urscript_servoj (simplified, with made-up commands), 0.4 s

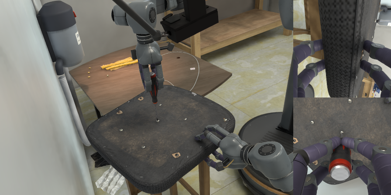R joints 72 53 -63 76 -103 99 141, 679 -324 368, 0 0 -100, 52 86 0, 0, tips 23 -10 175, 22 8 174, -22 7 173, -22 -9 174. L joints 39 15 -51 49 -69 67 -100, 647 -111 167, -11 -90 -42, -4 -42 91, 64, tips 22 46 175, 22 -37 175, -22 -37 175, -22 45 175. Torso joints 526. Camera 1243 319 873, -53 -65 -54, -71 69 -14
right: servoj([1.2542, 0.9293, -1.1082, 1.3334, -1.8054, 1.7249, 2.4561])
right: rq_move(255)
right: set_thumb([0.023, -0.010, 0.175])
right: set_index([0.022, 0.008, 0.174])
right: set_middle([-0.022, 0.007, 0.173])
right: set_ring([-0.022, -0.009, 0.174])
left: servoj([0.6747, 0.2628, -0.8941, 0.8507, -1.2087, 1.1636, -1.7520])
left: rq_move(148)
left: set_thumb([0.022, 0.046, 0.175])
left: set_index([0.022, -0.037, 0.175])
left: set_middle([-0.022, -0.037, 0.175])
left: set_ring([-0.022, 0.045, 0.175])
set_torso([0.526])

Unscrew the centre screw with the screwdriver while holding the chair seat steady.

right: servoj([1.2618, 0.9324, -1.1261, 1.3312, -1.7965, 1.7154, 2.5683])
right: set_thumb([0.022, -0.001, 0.171])
right: set_index([0.021, -0.008, 0.166])
right: set_middle([-0.023, -0.006, 0.167])
right: set_ring([-0.023, 0.006, 0.167])
left: servoj([0.6811, 0.2661, -0.9025, 0.8561, -1.2226, 1.1589, -1.7450])
left: rq_move(172)
left: set_thumb([0.022, 0.014, 0.167])
left: set_index([0.023, 0.006, 0.158])
left: set_middle([-0.021, 0.006, 0.157])
left: set_ring([-0.021, -0.003, 0.161])
